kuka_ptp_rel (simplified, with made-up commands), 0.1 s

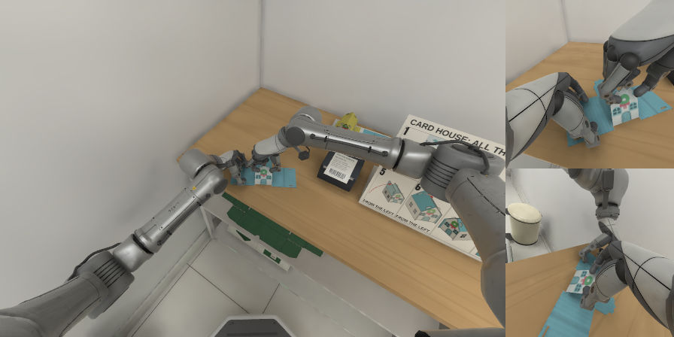R joints 54 39 -65 95 81 -53 -28, 612 -52 846, 0 -2 -100, 8 100 -2, 16, tips 16 27 122, 18 73 123, 7 47 80, -10 43 72. L joints 23 17 -37 95 26 -54 51, 632 12 807, -7 -54 -84, -99 10 1, 29, tips 15 -19 122, 16 -82 123, 7 -47 80, -11 -44 72. Torso joints 775. Base. Head -1 51. Camera 127 -2 1468, 63 -1 -78, -2 -100 0

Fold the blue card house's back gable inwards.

R: PTP_REL {A1 -0.08, A2 -0.88, A3 -0.04, A4 -1.95, A5 0.47, A6 0.22, A7 -1.48}
R: GRIP(16.6)
L: GRIP(40.4)
